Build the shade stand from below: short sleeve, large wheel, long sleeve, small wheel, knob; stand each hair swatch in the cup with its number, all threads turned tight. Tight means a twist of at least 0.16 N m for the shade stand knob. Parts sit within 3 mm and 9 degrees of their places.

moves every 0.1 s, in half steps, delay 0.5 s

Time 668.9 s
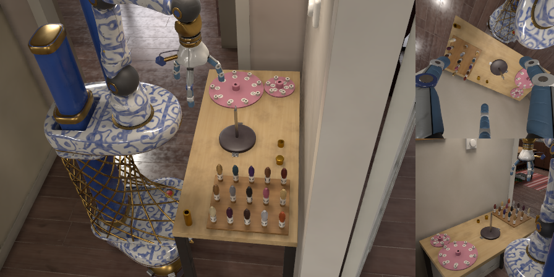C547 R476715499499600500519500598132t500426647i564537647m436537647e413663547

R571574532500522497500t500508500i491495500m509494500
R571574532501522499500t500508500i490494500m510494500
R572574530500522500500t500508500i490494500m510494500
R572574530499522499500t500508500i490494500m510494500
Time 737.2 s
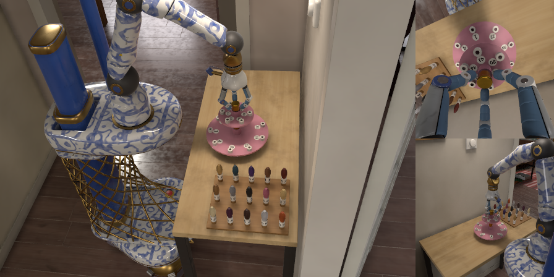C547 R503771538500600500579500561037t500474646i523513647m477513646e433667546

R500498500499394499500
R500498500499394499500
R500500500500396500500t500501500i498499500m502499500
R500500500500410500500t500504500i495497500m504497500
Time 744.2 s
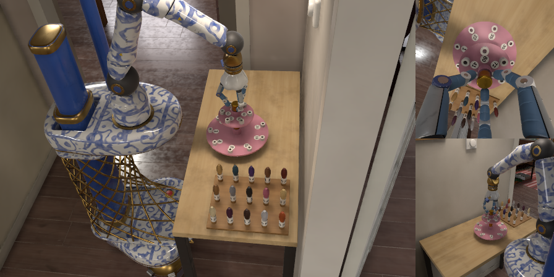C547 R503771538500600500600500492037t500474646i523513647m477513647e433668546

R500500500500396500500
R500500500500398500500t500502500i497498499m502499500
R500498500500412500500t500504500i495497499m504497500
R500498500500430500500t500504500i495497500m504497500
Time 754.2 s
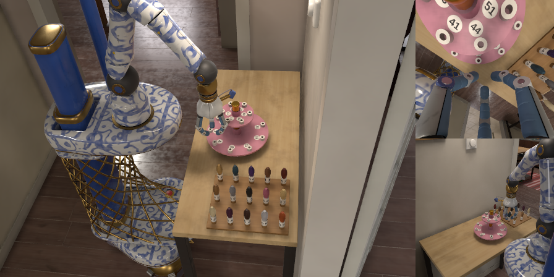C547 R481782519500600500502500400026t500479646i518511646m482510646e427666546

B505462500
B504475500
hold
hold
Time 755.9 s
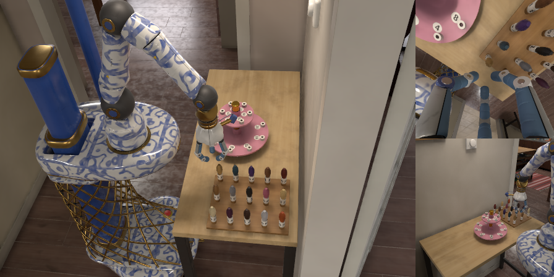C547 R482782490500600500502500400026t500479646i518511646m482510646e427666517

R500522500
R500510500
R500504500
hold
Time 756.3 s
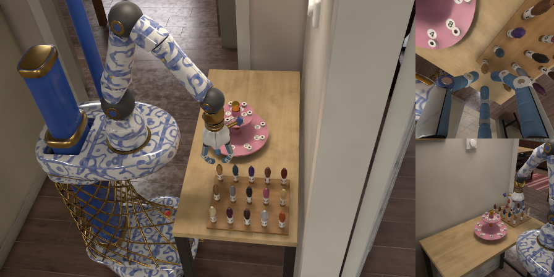C547 R486786489500600500502500400026t500479646i518511646m482510646e432667516

hold
hold
R499510501
R499522501
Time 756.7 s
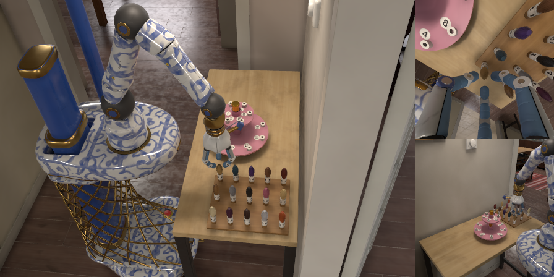C547 R486790489500600500502500400026t500479646i518511646m482510646e436669515

R500530500
R500532500t500502500i498499500m502499500
R500526500t500505500i497498500m504498500
R500518500i496498500
Rt500505500i496498500m504498500
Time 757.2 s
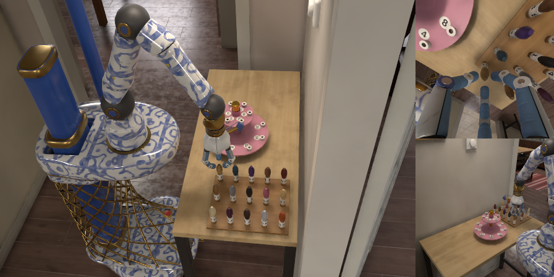C547 R486792489500600500502500400026t500479646i518511646m482510646e437669515

R499502499t500505500i496498500m504498500
Rt500505500i496497500m504497500
R500500500t500502499i497498498m503498498
Rt500504497i493495496m508495495
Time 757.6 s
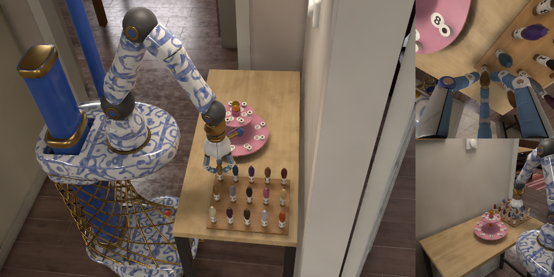C547 R486797489500600500502500400021t500482646i516510646m484509647e441671513

Rt500508495i489493493m511493493
R500498500i490494494m510494494
R500486500
R501472501
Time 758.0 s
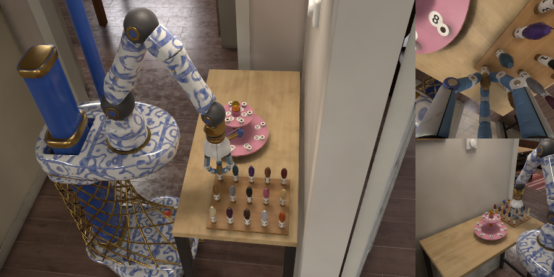C547 R486798489500600500502500400015t500486647i514509647m486508648e442672513

R512450511
R530434524
R549438544
R565452562
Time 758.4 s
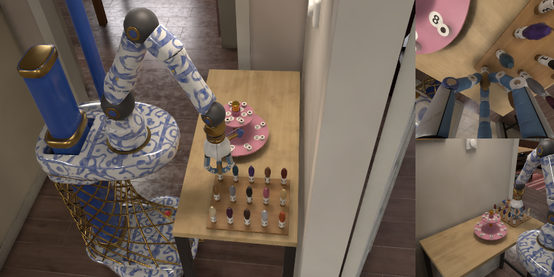C547 R486798489500600500502500400014t500486646i513508646m487507646e442672513

R576472571
R580488575
R582500577
R579504577
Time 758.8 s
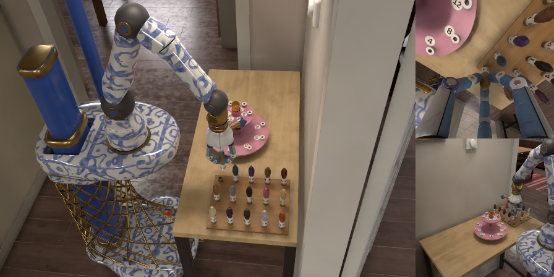C547 R490787492500600500502500400014t500486646i513508646m487507646e436669516

R577498575
R572488573501500499500
R555476558
R536472541
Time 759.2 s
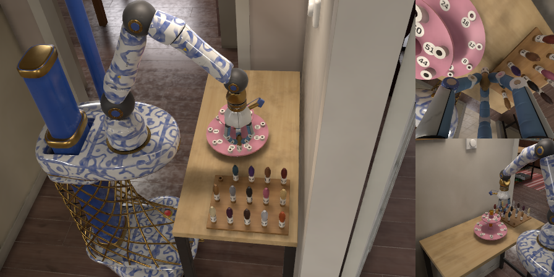C547 R506782507500600499502499400014t500486646i513508646m487507646e441670521

R518494522
R508522510
R503536503
R500530500
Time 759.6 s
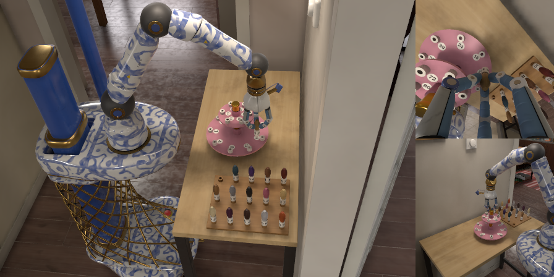C547 R522780523499600499502499400014t500486646i513508646m487507646e451676526

R499518499
hold
hold
hold
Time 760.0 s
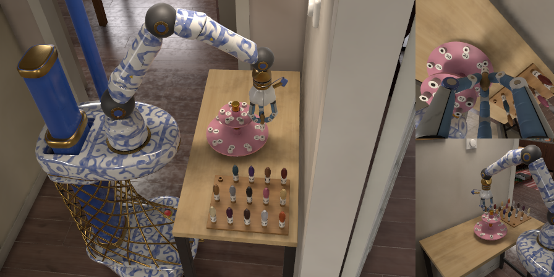C547 R525781527500600500502500400014t500486646i513508646m487507646e454678528

R501506499
R500512497
R500516497
R499518499
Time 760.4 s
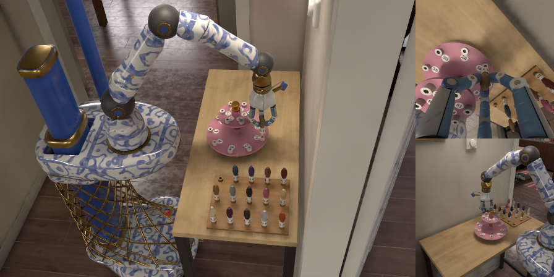C547 R525784527500600500502500400014t500486646i513508646m487507646e456679529

R499518499
R498516496t500506497i493496496m507496496
R498512496t500502499i497499499m502499499
R499508499t500499500i501500500m499500500
Rt500499500i501500500m499500500
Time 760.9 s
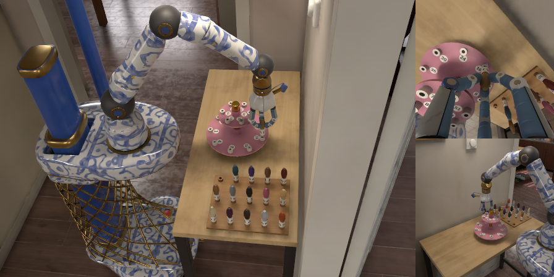C547 R525787527500600500502500400014t500486646i513508646m487507646e457680529

Rt500498500i502501500m499501500
Rt500498500i502501500m498501500
Rt500496500i503502500m497502500
Ri502501500
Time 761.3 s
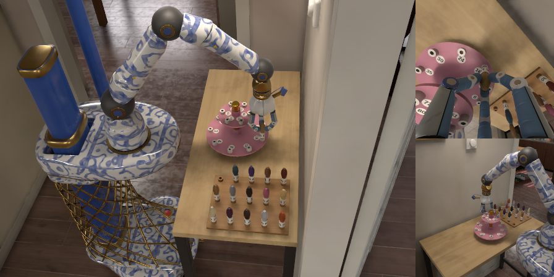C547 R525790526500600500502500400015t500485646i514508646m487508646e458681528

Rt500497500
R500490500i501501500m498501500
R500478500
R493462493500494500500
R482446484500488500500
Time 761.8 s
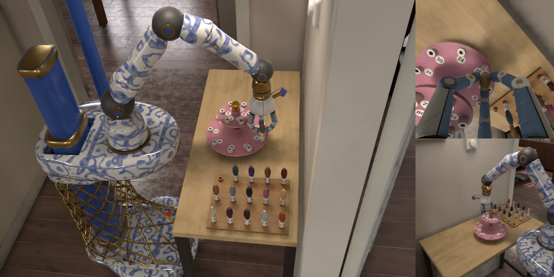C547 R525790526500600500502500400021t500482646i516509646m484509646e459681529

R466446463500484500500
R450458439500480500500
R442474421500478500500
R440486411499478501500
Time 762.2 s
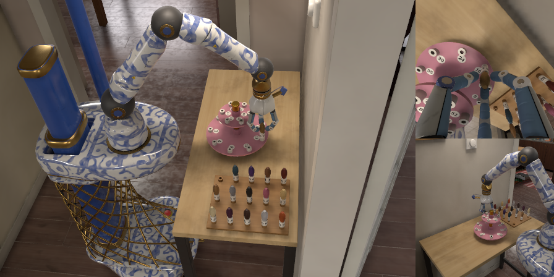C547 R525788526500600500502500400026t500479646i518510646m482510646e458681528

R442494409499480501500
R444498409499480501500
R444500409499478501500
R446502408500478503500
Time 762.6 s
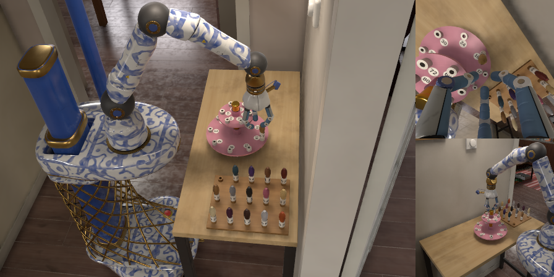C547 R518778519501600500513500401026t500479646i518511646m481511646e448674525

R447504406499478501500
R447506406499478501500
R447506406499478501500
R450506403500478500500
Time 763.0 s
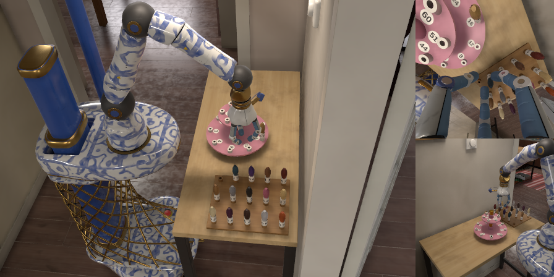C547 R506776500501600500529500404026t500479646i518511646m481511646e440670518

R453506403500478500500
R453506403499478501500
R460508410497480500500
R468514417497482500500
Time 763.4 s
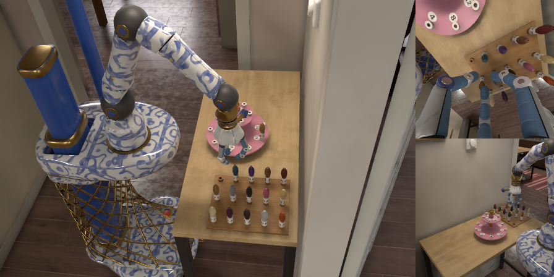C547 R495777481500600500544500410026t500479646i518511646m481511646e436669512

R477530439499484501500
R490546464499486501500
R498548487500490500500
R500538497
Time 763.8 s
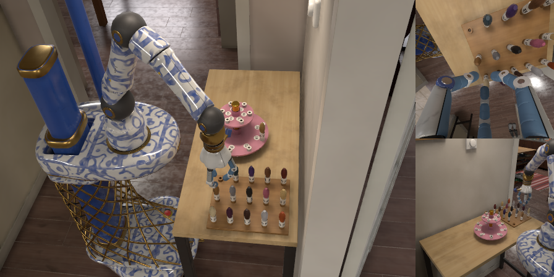C547 R485779460500600501558501418026t500479646i518511646m481511646e435670505

R500522500
hold
hold
hold
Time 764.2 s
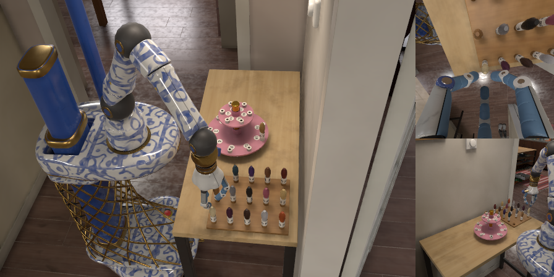C547 R480785447500600501567501426027t500479646i518511646m481511646e439674497

R500510503
R500522503
R500530503
R500532500t500502500i499499500m502499500
